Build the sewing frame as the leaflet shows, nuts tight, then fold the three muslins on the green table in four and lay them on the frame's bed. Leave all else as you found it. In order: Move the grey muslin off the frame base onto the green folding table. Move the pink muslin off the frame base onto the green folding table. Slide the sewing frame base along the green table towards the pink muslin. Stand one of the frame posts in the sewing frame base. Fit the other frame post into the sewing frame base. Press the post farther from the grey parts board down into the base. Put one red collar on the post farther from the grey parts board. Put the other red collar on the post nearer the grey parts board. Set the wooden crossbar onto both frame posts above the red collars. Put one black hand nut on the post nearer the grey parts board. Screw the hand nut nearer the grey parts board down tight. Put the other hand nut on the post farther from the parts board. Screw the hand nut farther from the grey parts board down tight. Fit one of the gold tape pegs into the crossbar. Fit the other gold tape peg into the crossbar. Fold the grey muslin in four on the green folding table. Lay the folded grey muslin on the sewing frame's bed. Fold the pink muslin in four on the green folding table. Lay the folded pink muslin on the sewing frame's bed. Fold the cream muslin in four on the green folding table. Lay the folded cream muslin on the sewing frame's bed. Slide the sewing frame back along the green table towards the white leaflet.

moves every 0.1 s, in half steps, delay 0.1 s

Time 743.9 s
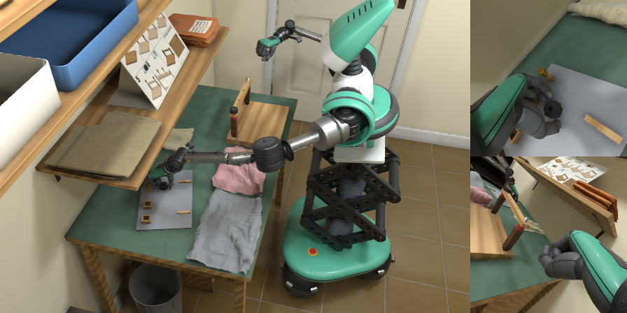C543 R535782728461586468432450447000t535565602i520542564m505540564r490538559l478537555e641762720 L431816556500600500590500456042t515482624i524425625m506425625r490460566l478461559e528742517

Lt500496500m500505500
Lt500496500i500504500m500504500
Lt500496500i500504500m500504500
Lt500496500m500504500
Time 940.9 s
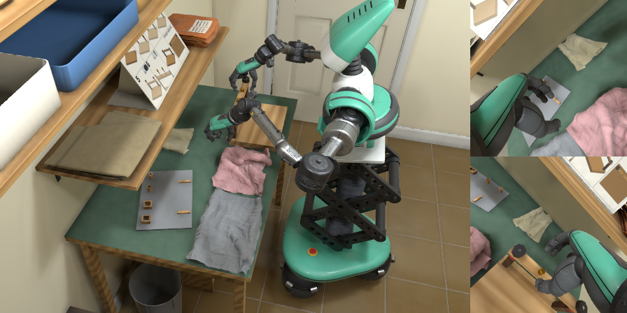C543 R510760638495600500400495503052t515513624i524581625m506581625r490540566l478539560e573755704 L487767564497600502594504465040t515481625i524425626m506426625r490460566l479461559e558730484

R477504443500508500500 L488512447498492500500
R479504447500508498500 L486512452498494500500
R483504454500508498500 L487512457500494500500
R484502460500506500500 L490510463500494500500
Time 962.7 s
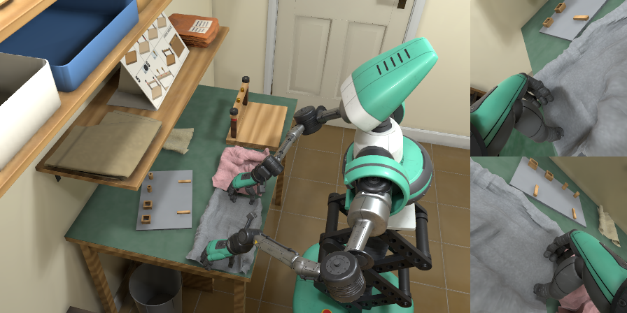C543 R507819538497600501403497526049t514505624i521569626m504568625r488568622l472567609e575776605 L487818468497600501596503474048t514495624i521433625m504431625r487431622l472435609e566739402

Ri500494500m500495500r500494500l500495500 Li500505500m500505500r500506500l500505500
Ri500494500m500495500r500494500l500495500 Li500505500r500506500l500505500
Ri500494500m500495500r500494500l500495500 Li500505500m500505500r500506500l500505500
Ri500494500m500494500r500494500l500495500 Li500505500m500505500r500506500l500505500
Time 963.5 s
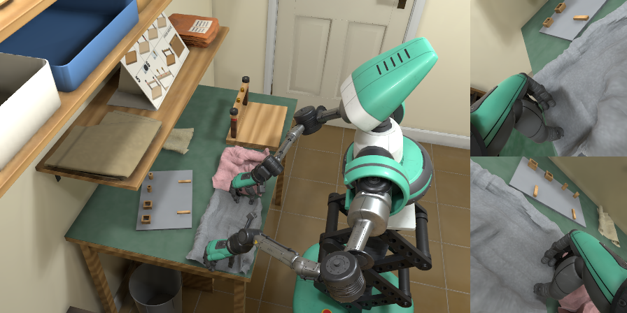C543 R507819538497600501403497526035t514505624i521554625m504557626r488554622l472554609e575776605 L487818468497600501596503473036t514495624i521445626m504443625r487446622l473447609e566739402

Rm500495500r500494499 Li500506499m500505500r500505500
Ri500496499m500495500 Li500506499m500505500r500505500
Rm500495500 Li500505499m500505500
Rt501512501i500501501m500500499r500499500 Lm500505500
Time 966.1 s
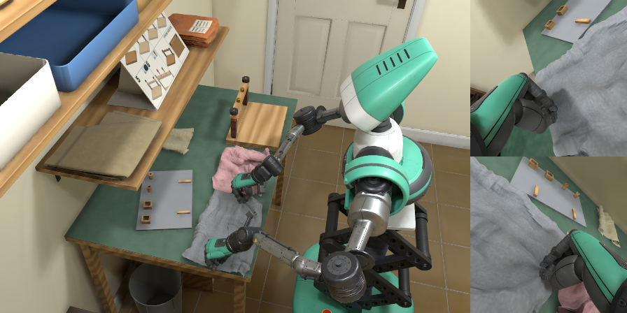C543 R507819538497600501403497526000t515532624i521545624m504544624r487547621l473549609e575776605 L486816468497600501596503474000t515466623i521456623m504456624r487453621l472451609e567739402

L500500500
Lt501500500i500497501m500496501
Lt500502501
Lt500501501
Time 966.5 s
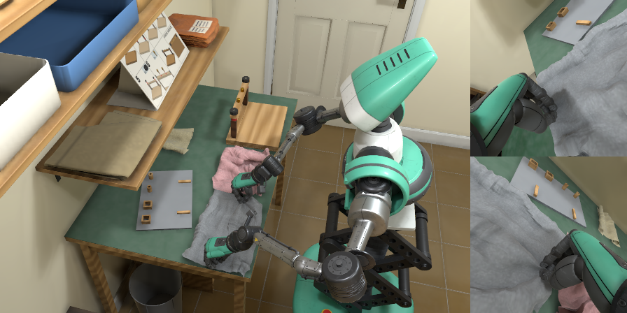C543 R507819538497600501403497526000t515532624i521545624m504544624r487547621l473549609e575776605 L486815468496600501596504474000t515465623i521453624m504452624r487449621l472447609e567739402

Lt500499502i500497501m500498501
Lt500496501
Lt500495500
Lt500493500
Lt500494500
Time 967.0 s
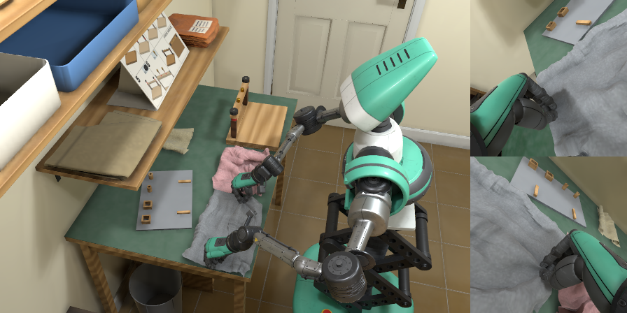C543 R507819538497600501403497526000t515532624i521545624m504544624r487547621l473549609e575776605 L486815468496600501596504474000t515463625i521450625m504450625r487449621l472447609e567739402

Lt500497500i500501500
Lt500500499i500501500m500498500r500498501l500498500
L496500502t499516502i501484503m499483504r499482504l497485503
L492500504498500498500t500539502i502464503m499463504r498458504l497463500
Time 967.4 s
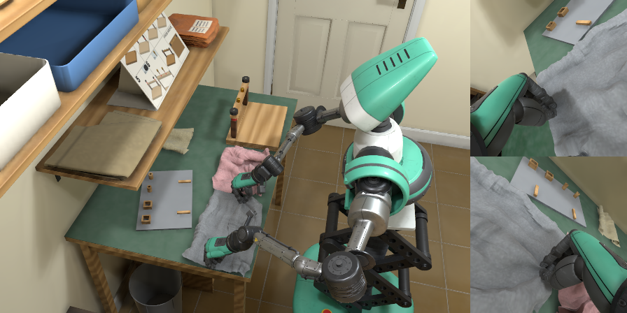C543 R507819538497600501403497526000t515532624i521545624m504544624r487547621l473549609e575776605 L486815468496600501596504474000t515460625i521448626m504449626r487449622l472447609e567739402

L490500505t500548498i500451499m500453500r500455501l499455494
L490500505t501538496i499463497r502468498l502469493
L490500503i498477495r502486497l503486494
L492500504500500498500i499491497m500490497r501490497l502492496
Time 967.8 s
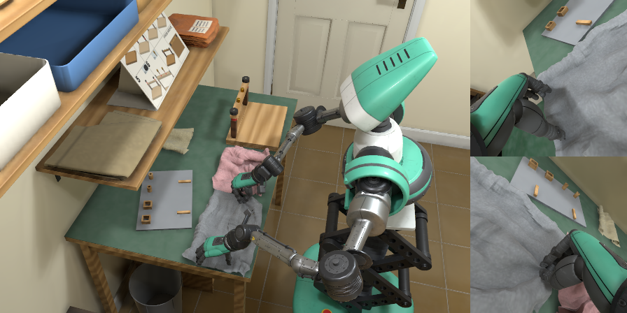C543 R507819538497600501403497526000t515532624i521545624m504544624r487547621l473549609e575776605 L484815469497600500596503474086t515505625i522403627m504404628r487403625l470403606e565739403

hold
hold
Lm500498500r500498499
hold
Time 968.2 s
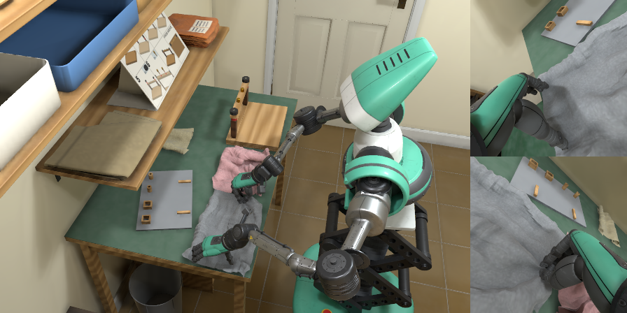C543 R507819538497600501403497526000t515532624i521545624m504544624r487547621l473549609e575776605 L483815470498600500596502474096t515513623i521398625m504394625r488393622l472396602e564739404

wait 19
L500504500
L500510500
L500514500
L500512500
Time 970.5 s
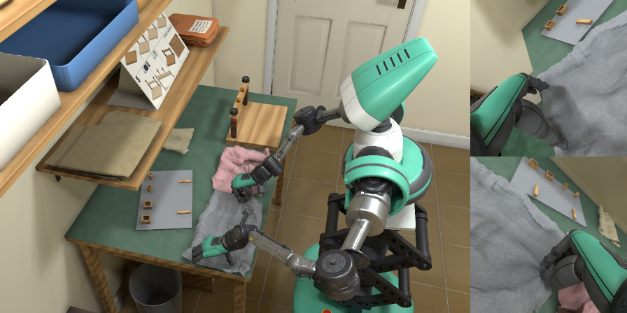C543 R507819538497600501403497526000t515532624i521545624m504544624r487547621l473549609e575776605 L483817470498600500596502474096t515513623i521398625m504393625r488393621l472396602e564739404

L500512500
L500512500
hold
hold
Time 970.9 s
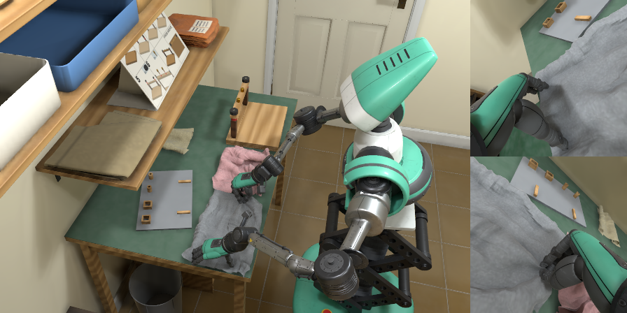C543 R507819538497600501403497526000t515532624i521545624m504544624r487547621l473549609e575776605 L483819470498600500596502474096t515513623i521398625m504393625r488393621l472396602e563740404

Lt500499500
hold
Lt500497501i500501500m500503500r500503500l500502501
L500504500t500491502i500507500m500509500r500509500l500506503
Lt500486502i500509500m500512500r500512500l500508504
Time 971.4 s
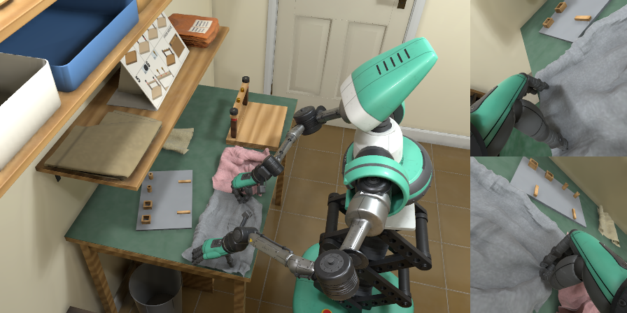C543 R507819538497600501403497526000t515532624i521545624m504544624r487547621l473549609e575776605 L483819470498600500596502474096t515513623i521399626m504394625r488395622l472397603e563740404

Lt500483501m500513500r500512500
Lt500489501i500510499m500513500r500512500l500504502
Lt500500501i500511500m500513501r500512500l501507503
Li500511500m500512501r500510500l501512503
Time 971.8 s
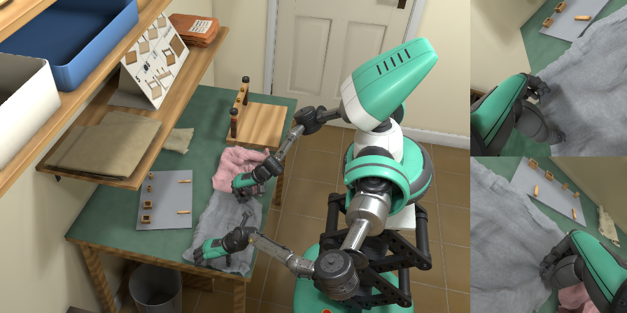C543 R507819538497600501403497526000t515532624i521545624m504544624r487547621l473549609e575776605 L484819470498600500596502474078t515503624i521411625m504408625r488411622l472404607e563740404

Li500505500m500510500r500505500
Li500503500m500505500r500503500
Lt500499500m500500499r500504500l500505500
Lt501494501i500503500m500500499r500504500l500505500
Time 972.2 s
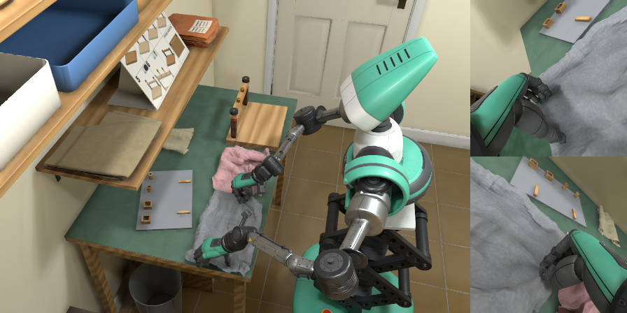C543 R507819538497600501403497526000t515532624i521545624m504544624r487547621l473549609e575776605 L483818470499600500596502474070t514504625i521419625m504418626r488418622l473416609e563740404

Lt501490501i500505499m500501499
Lm500502500r500502500
Lt501490501i500503500m500502500r500502500l500501500
L498506498i500502500m500502500l500501500
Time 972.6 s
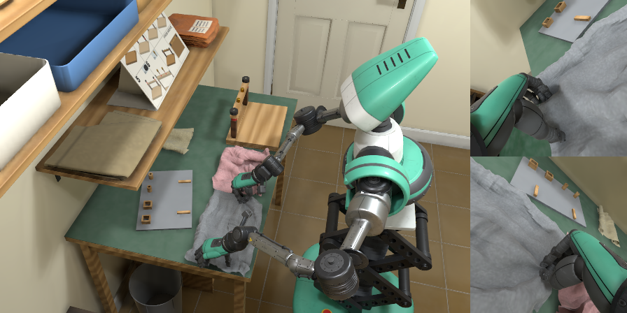C543 R507819538497600501403497526000t515532624i521545624m504544624r487547621l473549609e575776605 L484819470499600500596501474065t515502625i521424625m504418625r488422622l473421609e563740404

Lr500502500l500502500
Lt501490501i500502500m500502500
hold
Lr500501500
Li500501500m500501500l500501500
Lr500501500
hold
Li500501500
Lt501489500
hold
Li500502500m500501500r500501500l500501500
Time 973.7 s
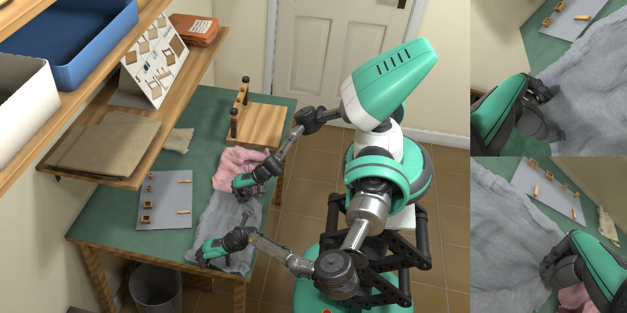C543 R507819538497600501404497526000t515532624i521545624m504544624r487547621l473549609e575776605 L484819470499600500596501474061t515500625i521426625m504421625r488425622l473423609e563740404

Lt501489501i500503500m500502500r500502500l500502500
Li500504500m500503500r500503500l500503500
Lt501489500
hold
Lt501489500m500501500r500502500l500501500
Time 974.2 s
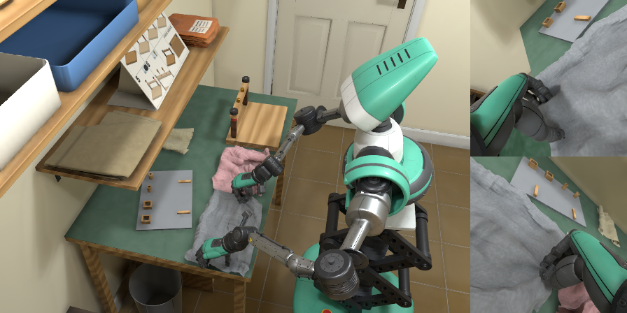C543 R507819538497600501403497526000t515532624i521545624m504544624r487547621l473549609e575776605 L484819470499600500596501474056t515498625i521429625m504424625r488428622l473426609e563740404

Lt501488500i500504499m500503500r500503500l500503500
Li500505499r500504500l500504500
Lt501488500m500503500
Lt501488500i500503500m500503500r500503500l500503500
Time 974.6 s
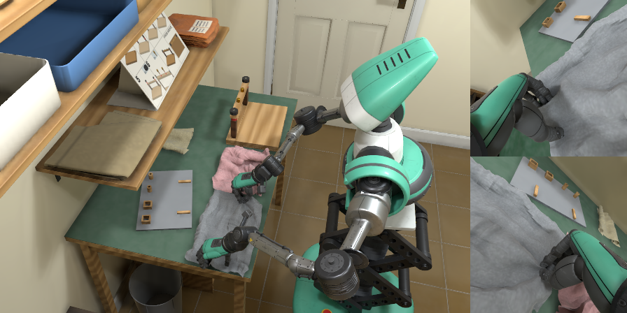C543 R507819538497600501403497526000t515532624i521545624m504544624r487547621l473549609e575776605 L484819470499600500596501474050t515495624i521433624m504427625r488432622l472429609e563740404

Lt501487500
Li500502500m500502500r500502500l500502500
Lt501487500i500502500m500502500r500502500l500502500
Lt501486500i500502500m500502500l500502500
Li500503500m500503500r500502500l500503500
Lt501486499r500502500
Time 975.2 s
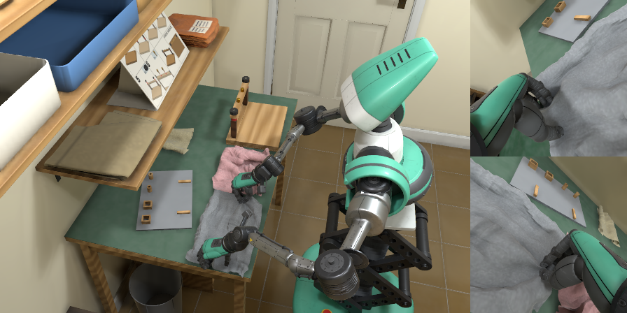C543 R507819538497600501403497526000t515532624i521545624m504544624r487547621l473549609e575776605 L484819470499600500596501474045t515494624i521436624m504431625r488435622l472433609e563740404

Lt501486499i500502500m500503500r500502500l500502500
Lt501485499i500503500m500503500r500503500l500503500
Lt501486499i500504500m500504500r500504500l500503500
Lt501486499r500504500l500504500
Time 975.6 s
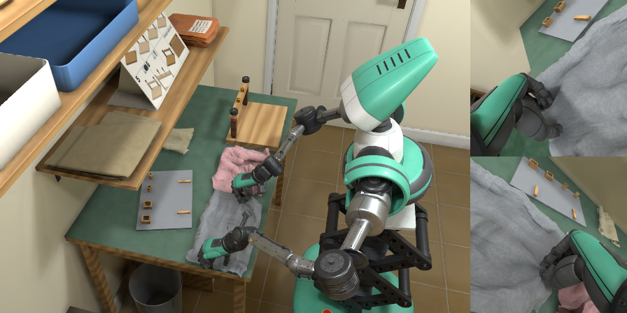C543 R507819538497600501404497526000t515532624i521545624m504544624r487547621l473549609e575776605 L484819470499600500596501474038t515490624i521439624m504434625r488438622l472436609e563740404

Lt501486499i500504499m500503500r500504500l500503500
Lt501486499i500504499m500503500r500503500l500504500
Lt501486499m500503500r500503500
Lt501486499i500503500m500503500l501503500
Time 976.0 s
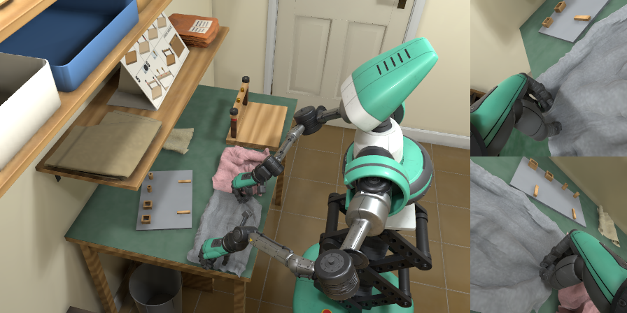C543 R507819538497600501404497526000t515532624i521545624m504544624r487547621l473549609e575776605 L484819470499600500596501474030t515486624i521444624m504438625r488442622l472440609e563740404

Lm500503500r500503500l501502500
Lt501486498i500503500m500503499r500503500l500503500
Lt501488499m500503500r500503500l500503500
Lt501491499i500501500r500503500l500503500
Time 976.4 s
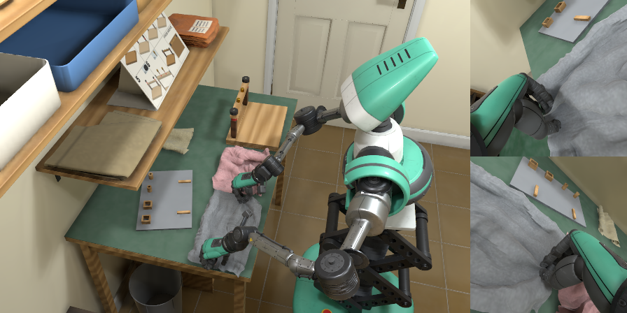C543 R507819538497600501404497526000t515532624i521545624m504544624r487547621l473549609e575776605 L484819470499600500596501474022t515481624i521446624m504442624r488446622l473444609e563740404

Lt501493500i500500501
Lr500503500l500502500
Lt501494500l500502500
Li500501500m500502500r500503500l500503500
Lt501493499i500502500
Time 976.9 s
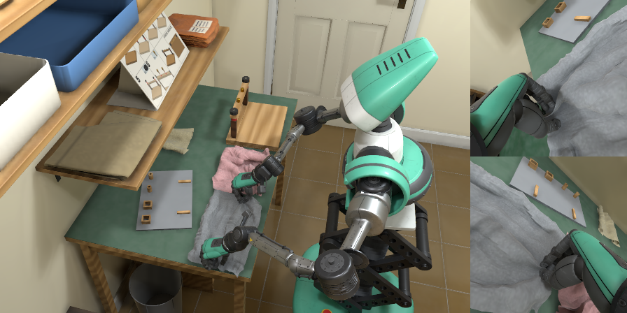C543 R507819538497600501404497526000t515532624i521545624m504544624r487547621l473549609e575776605 L484818470499600500596501474020t515481625i521447625m504444625r488450622l472448609e563740404

Lt501488498i500504499m500503500
Lt501484497i500506498m500503499r500501500l500501500
Lm500503499l500501500
Lt501486498r500501500
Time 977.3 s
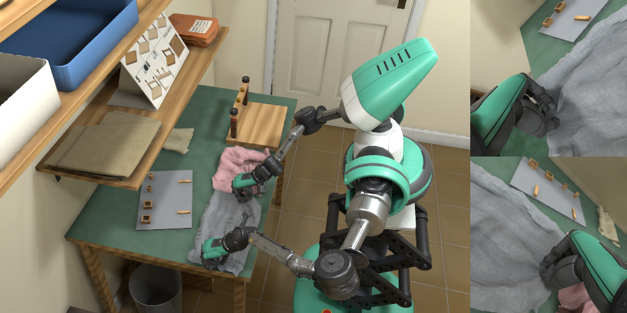C543 R507819538497600501404497526000t515532624i521545624m504544624r487547621l473549609e575776605 L484819470499600500596501474010t515475624i521452624m504447624r488452622l472450610e563740404

L498504500t501492499i500503500m500502500l500501500
Lt501491499m500502500
Li500504499m500502500
Lt501492498i500504499m500503500
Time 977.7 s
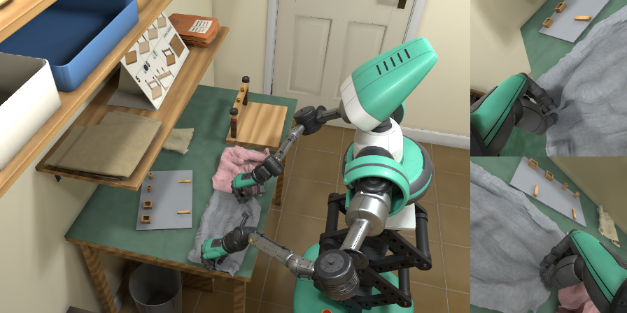C543 R507819538497600501403497526000t515532624i521545624m504544624r487547621l473549609e575776605 L483819470498600500596502474003t515469624i521453624m504449624r488453622l472451610e563740404

Lt501491498m500503500
Li499505498
Lt501490498i499505498m500503500
Lm500503499
hold
Lm500504499
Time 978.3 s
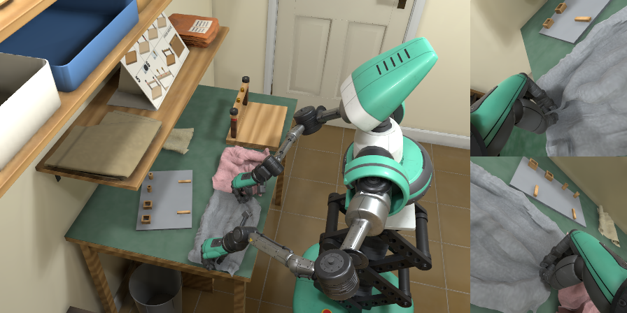C543 R507819538497600501404497526000t515532624i521545624m504544624r487547621l473549609e575776605 L483818470498600500596502473001t515469624i521454624m503452625r488453622l472451610e563740404

Lt501489497
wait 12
R498496500t501512497i500495498m500499499 L502500496t501487496i499506497m501504498
R498488502t502518494i499492496m501497498 L502494496t502480494i499510496m501506498
R498482502t502519493i499491496 L504486498m501506497
R500478502 L504480500t502481494
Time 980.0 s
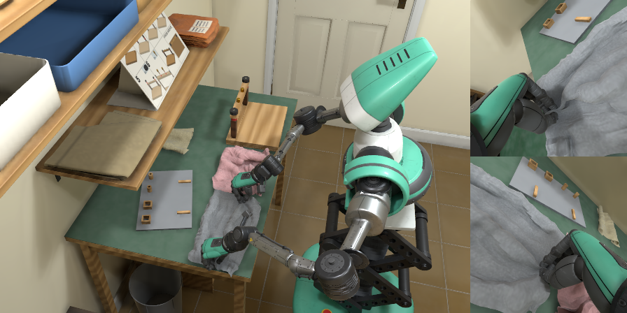C543 R507818538497600501403497526000t515533624i521546624m504544624r487547621l473549609e575776605 L483818469498600500596502474000t515467624i522453624m504452626r488453622l472451610e563740404

R500476500500500498500 L504476500t501481493m501507496
R500476502 L504476498
R500478502 L504476500
R500480502 L504478500
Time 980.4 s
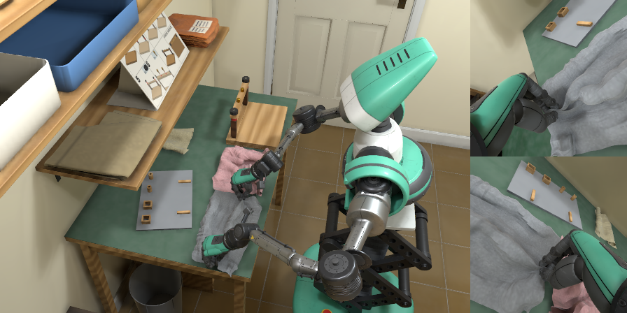C543 R506813538498600501403498526000t516534624i523545624m505545624r487547621l473549609e574775606 L484814469498600500596502474000t516466624i525454624m504452626r488453622l472451610e565739403

R500480500 L504480500i494509496
R500484500 L502484498
R500490500 L502490500
Li499512495
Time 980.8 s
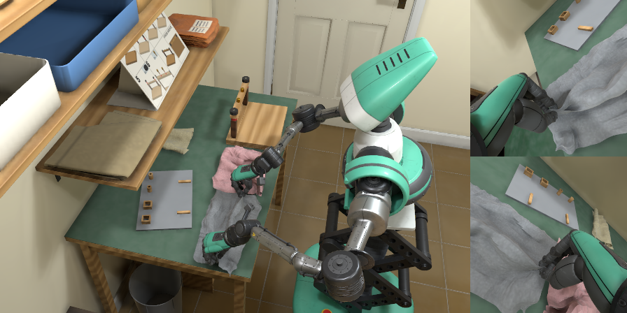C543 R506809538498600501403498526000t516534624i523545624m505545624r487547621l473549609e573774606 L485810469498600500596502474000t514466624i521452625m504453625r488453622l472451610e566738402

hold
hold
hold
hold
R502492500 L502492498
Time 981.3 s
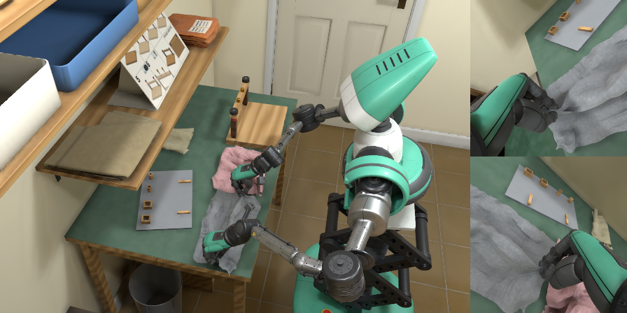C543 R506809538498600501403498526000t516534624i523545624m505545624r487547621l473549609e573773606 L485809469498600500596502474000t515466624i523453624m504452626r488453622l472451610e567738402

R504484500 L504482498
R506472500 L506472498
R506466502 L508466498
R506462502e492484504 L510462497
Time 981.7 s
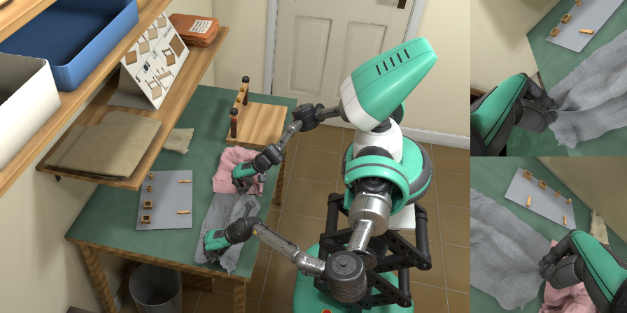C543 R507805538498600501403498526000t516534624i523545624m505545624r487547621l473549609e572773606 L486805469498600500596502474000t515466624i523453624m504452626r488453622l472451610e568737401

R508462500e490482505 L512462495
R508462500 L510462495
R508460500 L510462495
R508460500 L510460495
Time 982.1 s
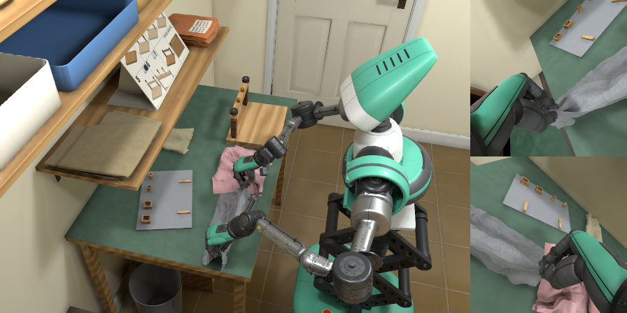C543 R509797538498600501403498526000t516534624i523545624m505545624r487547621l473549609e571770606 L488797468498600500596502474000t515466624i523453624m504452626r488453622l472451610e571736400

R508462500 L510460497
R508462500 L510462495
R506462500 L510462495
R506462500 L510462495
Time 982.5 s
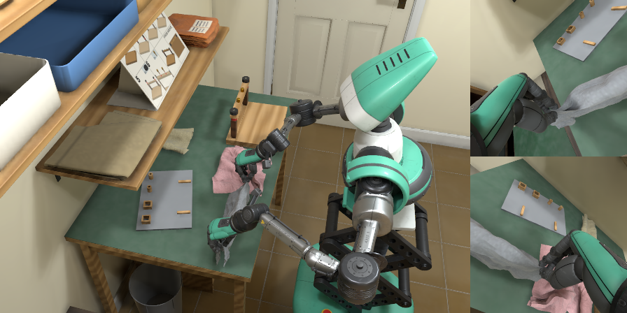C543 R510789538498600501404498526000t516534624i523545624m505545624r487547621l473549609e569767606 L490789467498600500596502474000t515466624i523453624m504452626r488453622l472451610e574735399

R508462500 L510464497
R508468500 L508470498
R504478502 L506478498
R502488502 L504488498
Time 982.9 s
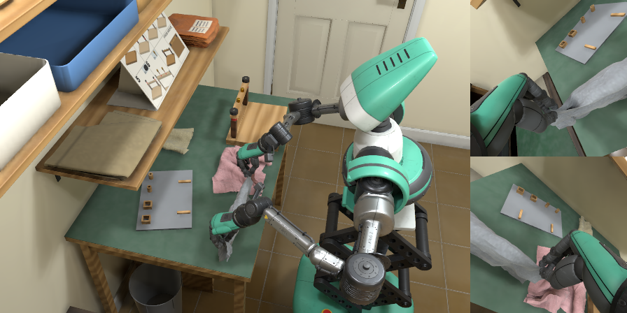C543 R512782538498600501403498526000t516534624i523545624m505545624r487547621l473549609e567765605 L492783466498600500596502473000t515466624i523453624m504452626r488453622l472451610e576734398

L502496500
hold
R500500500
hold
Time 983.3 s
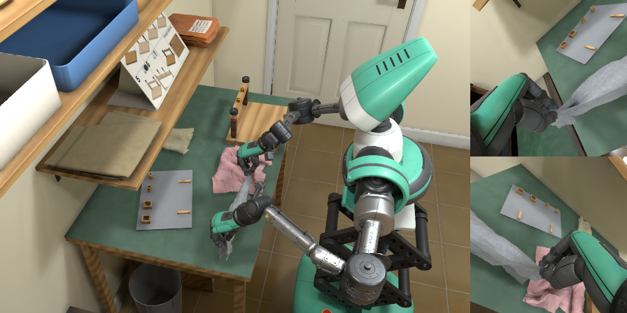C543 R512782538498600501403498526000t516534624i524545624m505545624r487547621l473549609e567765605 L492782466498600500596502473000t515466624i523453624m504452626r488453622l472451610e577734398

hold
hold
hold
hold
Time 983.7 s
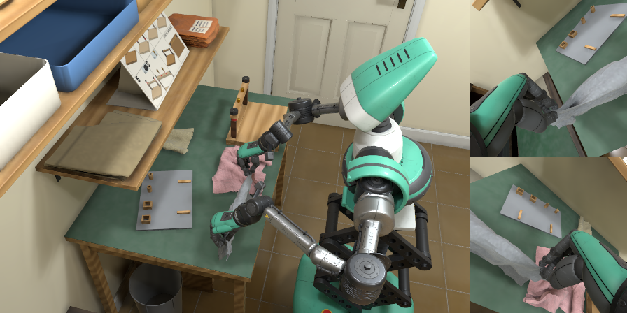C543 R512782538498600501403498526000t516534624i523545624m505545624r487547621l473549609e567765605 L492782466498600500596502473000t515466624i523453624m504452626r488453622l472451610e577734398

hold
L500498500
hold
hold
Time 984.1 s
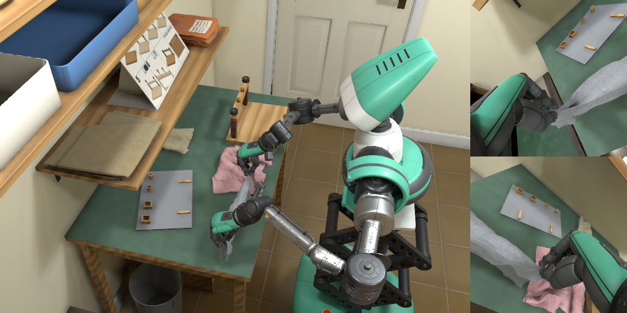C543 R512782538498600501403498526000t516534624i523545624m505545624r487547621l473549609e567765605 L492782466498600500596502473000t515466624i523453624m504452626r488453622l472451610e577734398

hold
hold
hold
hold
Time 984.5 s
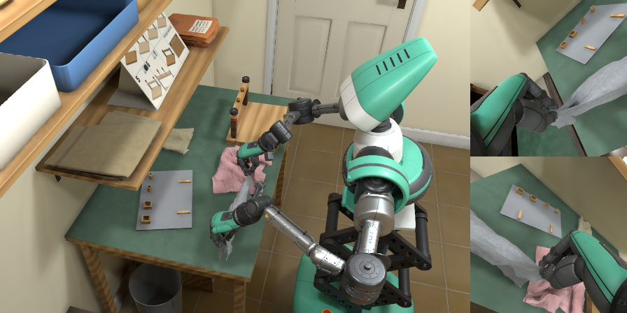C543 R512782538498600501403498526000t516534624i523545624m505545624r487547621l473549609e567765605 L492782466498600500596502473000t515466624i523453624m504452626r488453622l472451610e577734398

hold
R498504500 L500506500
R496510500 L500512500
R492518502 L498520500
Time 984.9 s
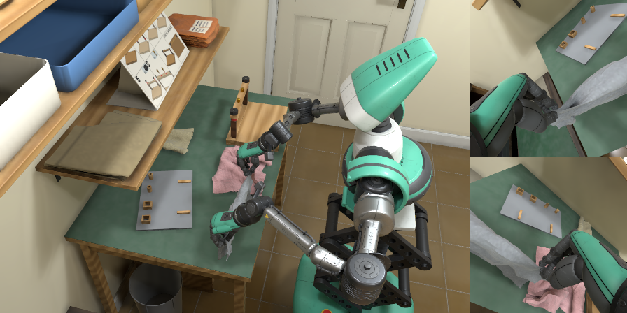C543 R511782538498600501403498526000t516534624i523545624m505545624r487547621l473549609e567765605 L492783466498600500596502473000t515466624i523453624m504452626r488453622l472451610e577734398

R490520503 L496522500
R488522505e504502506 L496526502
R488520505e504500506 L496526502
R486520505e504502504 L494526502
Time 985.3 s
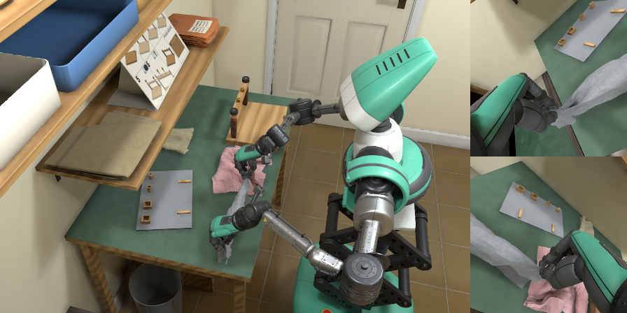C543 R509787539498600501403498526000t516534624i524545624m505545624r487547621l473549609e568766606 L491788466498600500596502473000t515466624i523453624m504452626r488453622l472451610e576735398

R484520503 L492524502
R484520503 L492524502
R482518505 L492524502
R482516505 L490522503
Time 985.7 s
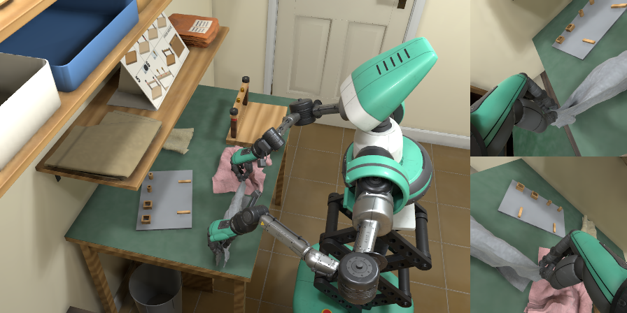C543 R506791540498600501403498526000t516534624i524545624m505545624r487547621l473549609e569766606 L490793467498600500596502474000t515466624i523453624m504452626r488453622l472451610e574735399

R480516505 L488522503
R480516505 L486522503
R480516505 L486520505
R484512505 L488516503
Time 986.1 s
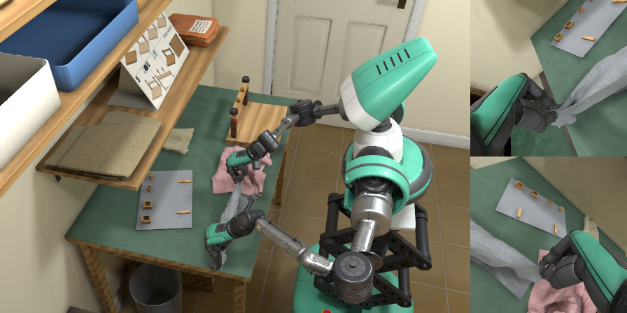C543 R502794541498600501403498526000t516534624i524545624m505545624r487547621l473549609e569767606 L487798468498600500596502473000t515466624i523453624m504452626r488453622l472451610e571736400

R488508505 L490512503
R494502502
R498500500
hold
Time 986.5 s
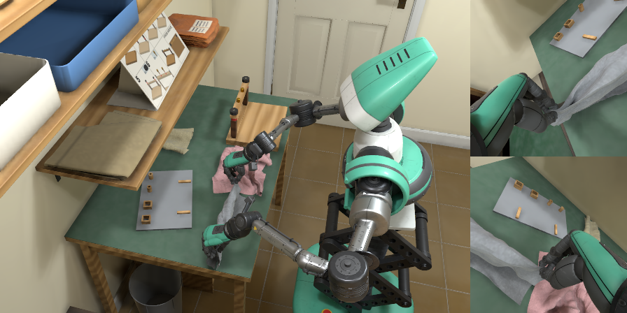C543 R499796542498600501403498526000t516534624i524545624m505545624r487547621l473549609e569767606 L485800468498600500596502474000t515466624i523453624m504452626r488453622l472451610e569737401

hold
hold
hold
L500498500
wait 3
R508500498 L498500500
R518500495 L498502500
R526502495 L498504500
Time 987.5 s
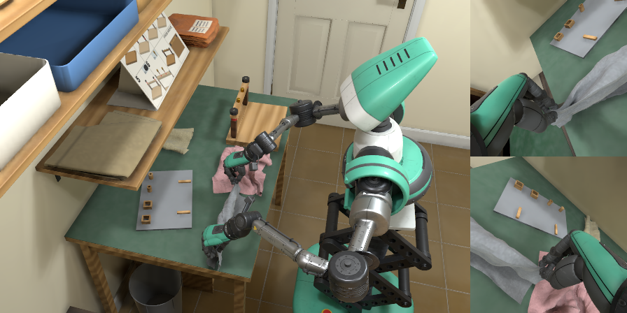C543 R500796541498600501403498526000t516534624i524545624m505545624r487547621l473549609e569768606 L485800468498600500596502474000t515466624i523453624m504452626r488453622l472451610e569736401

R528502492 L496506500
R528504492 L496506502
R526504495 L498506502
R524508495 L498506500
